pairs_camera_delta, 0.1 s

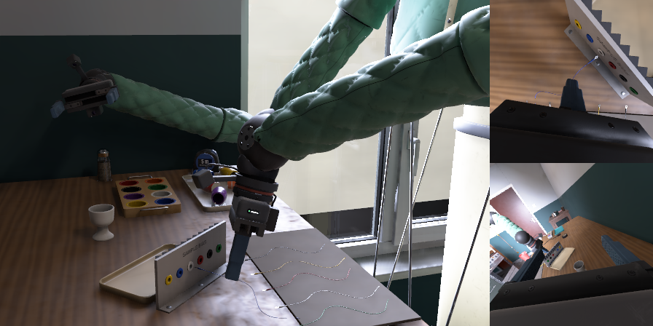R -348 -123 1178, 10 33 -94, -97 24 -2, 110. L -18 170 860, -25 97 6, -8 -8 99, 0. Camera 431, 1 -97 -26

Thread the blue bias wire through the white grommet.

L: position x=-2 y=+0 z=+2 rotation rx=+0.0 ry=-0.3 rz=+0.1 grip=+2
